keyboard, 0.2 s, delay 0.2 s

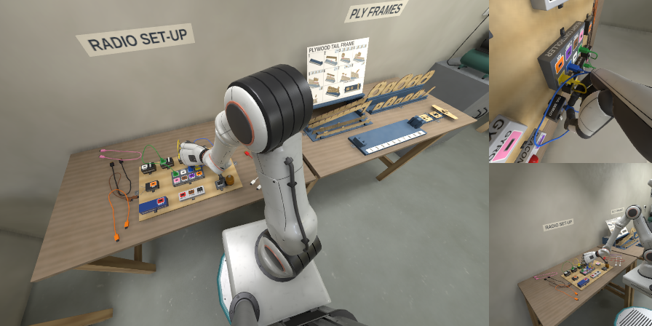R -251 657 559, -10 48 87, -98 11 -18, 0, tips 20 50 157, 27 76 156, 9 64 88, -14 61 79, -32 59 72. Base. Camera 715, 0 81 59, 100 0 0

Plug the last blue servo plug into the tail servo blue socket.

> a1 r5 w1
